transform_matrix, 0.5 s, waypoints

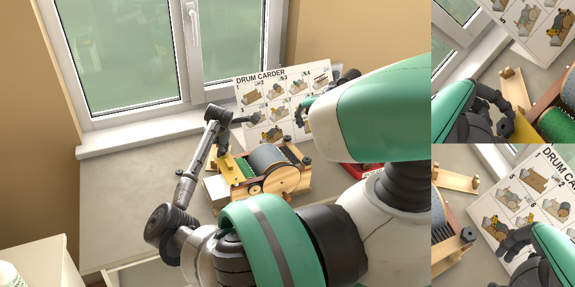R 596 -236 1013, -1 0 -100, 90 44 -1, 36, tips 15 22 125, 24 72 125, 6 73 125, -10 40 66, -21 39 60. L 604 72 991, -1 2 -100, -97 25 1, 4, tips 1 -32 124, 27 -58 125, 7 -44 69, -10 -42 62, -21 -40 56. Base. Camera -215 331 1655, 77 -22 -59, -31 -95 -5
right matrix: -0.436 0.900 -0.013 0.596 0.900 0.436 0.000 -0.236 0.006 -0.012 -1.000 1.013; gripper: 0.036; thumb: 0.015 0.022 0.125; index: 0.024 0.072 0.125; middle: 0.006 0.073 0.125; ring: -0.010 0.040 0.066; little: -0.021 0.039 0.060
left matrix: -0.253 -0.967 -0.006 0.604 -0.967 0.253 0.021 0.072 -0.019 0.011 -1.000 0.991; gripper: 0.004; thumb: 0.001 -0.032 0.124; index: 0.027 -0.058 0.125; middle: 0.007 -0.044 0.069; ring: -0.010 -0.042 0.062; little: -0.021 -0.040 0.056
base: 0.000 0.000 0.000

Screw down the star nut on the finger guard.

right matrix: -0.436 0.900 -0.014 0.596 0.900 0.436 0.000 -0.236 0.006 -0.012 -1.000 1.013; middle: 0.007 0.073 0.125
left matrix: -0.254 -0.967 -0.006 0.605 -0.967 0.254 0.021 0.072 -0.019 0.011 -1.000 0.991; gripper: 0.014; thumb: 0.004 -0.025 0.124; index: 0.024 -0.068 0.125; middle: 0.007 -0.044 0.068
